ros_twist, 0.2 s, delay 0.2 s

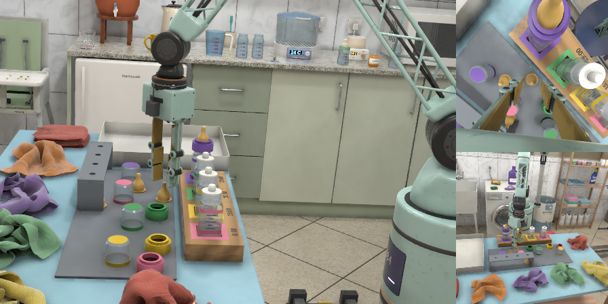R 726 -174 80, 0 0 -100, -65 76 0, 50. Base. Camera 732 1453 683, -10 -95 -31, -99 8 8

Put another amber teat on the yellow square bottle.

twist: {linear: {x: 0.005, y: 0.003, z: -0.071}, angular: {x: 0.00, y: 0.00, z: 0.00}}
gripper: {position: 0.050}
cmd_vel: {linear: {x: 0.000, y: 0.000}, angular: {z: 0.00}}
